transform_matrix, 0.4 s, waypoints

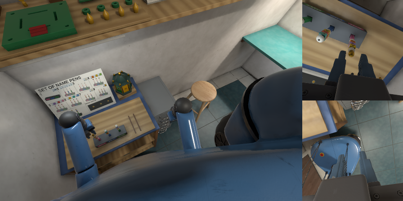R 311 -250 199, 10 0 -100, 0 -100 0, 28. L 405 231 187, 0 0 -100, -31 95 0, 28. Base. Camera 92 -24 927, 47 -18 -87, -35 -94 0
right matrix: 0.995 -0.002 0.098 0.311 -0.002 -1.000 0.000 -0.250 0.098 -0.001 -0.995 0.199; gripper: 0.028
left matrix: -0.951 -0.309 -0.004 0.405 -0.309 0.951 -0.001 0.231 0.005 0.000 -1.000 0.187; gripper: 0.028
base: 0.000 0.000 0.000

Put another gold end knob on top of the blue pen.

right matrix: 0.995 -0.002 0.098 0.312 -0.002 -1.000 0.000 -0.250 0.098 0.000 -0.995 0.199
left matrix: -0.628 -0.778 -0.003 0.441 -0.778 0.628 -0.007 0.275 0.007 -0.002 -1.000 0.189; gripper: 0.025
